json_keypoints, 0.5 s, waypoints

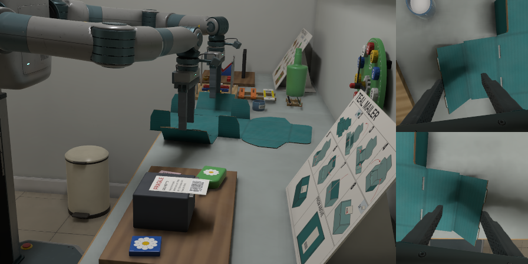R 618 -16 910, 0 -1 -100, -8 -100 1, 80. L 654 420 912, 1 1 -100, -8 -100 -1, 79. Base. Camera 869 -1443 1332, -14 94 -30, 99 16 3
{"right": {"points": [618.1, -14.6, 1029.9, 622.1, 33.8, 909.4, 613.7, -65.3, 910.4]}, "left": {"points": [653.3, 419.0, 1031.8, 650.1, 370.4, 911.4, 658.1, 469.5, 912.2]}, "base": [0.0, 0.0, 0.000]}

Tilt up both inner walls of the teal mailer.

{"right": {"points": [619.2, 36.6, 1049.9, 623.4, 88.8, 931.4, 615.0, -8.5, 928.5]}, "left": {"points": [647.6, 367.5, 1046.8, 643.8, 314.7, 928.5, 651.9, 411.9, 925.1]}, "base": [0.0, -0.1, 0.000]}
